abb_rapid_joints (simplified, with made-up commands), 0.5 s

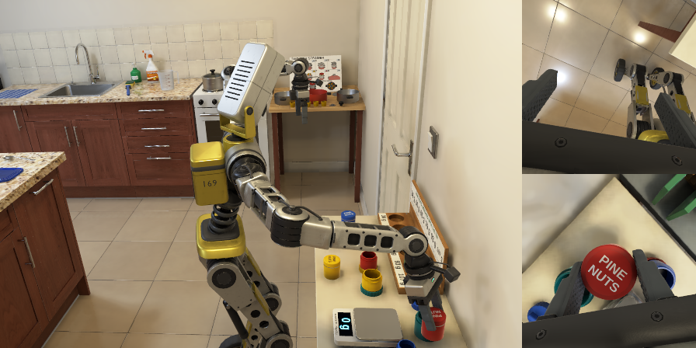R joints 104 81 -114 74 -99 65 -140, 443 -625 119, 25 -25 -94, -70 -71 0, 53. L joints 0 123 20 108 127 -96 25, 333 362 351, 0 0 -100, 0 -100 0, 110. Torso joints 417. Base. Camera -52 -1447 920, 10 91 -41, 99 -14 -6
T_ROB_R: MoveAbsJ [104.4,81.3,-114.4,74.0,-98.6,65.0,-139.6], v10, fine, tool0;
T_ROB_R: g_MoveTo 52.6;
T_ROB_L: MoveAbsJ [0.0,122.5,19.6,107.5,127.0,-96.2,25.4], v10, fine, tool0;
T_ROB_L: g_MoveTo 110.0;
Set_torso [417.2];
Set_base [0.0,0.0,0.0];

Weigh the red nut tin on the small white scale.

T_ROB_R: MoveAbsJ [105.9,90.3,-111.9,101.2,-111.8,83.0,-92.3], v300, fine, tool0;
T_ROB_R: g_MoveTo 42.6;
T_ROB_L: MoveAbsJ [0.1,122.5,19.5,107.6,127.0,-96.2,25.4], v10, fine, tool0;
